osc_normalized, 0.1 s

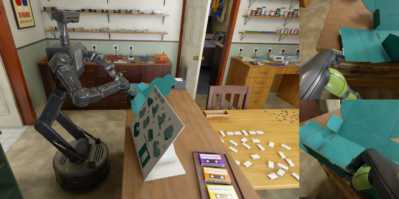R 468 -118 922, -30 43 -85, 90 43 -10, 0, tips 16 39 124, 21 52 125, 5 51 125, -12 47 122, -28 50 109. L 386 171 880, 4 -68 -73, -94 -28 21, 96, tips 15 12 123, 21 -106 124, 4 -106 125, -13 -107 122, -28 -104 103. Base. Camera 503 -1402 1538, 9 89 -44, 100 -9 3

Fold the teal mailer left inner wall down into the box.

[0.000, 0.000, 0.000, 0.000, 0.000, 0.000, 1.00, 0.000, 0.000, 0.000, 0.000, 0.000, 0.000, 0.000, 0.000, 0.000, 0.000, 0.000, 0.000, 0.000, 0.000, 0.000, 0.010, -0.022, 0.064, 0.004, -0.038, -0.006, -1.00, 0.000, 0.000, 0.000, 0.000, 0.000, 0.000, 0.000, 0.000, 0.000, 0.000, 0.000, 0.000, 0.000, 0.000, 0.000, 0.000, 0.000, 0.000]
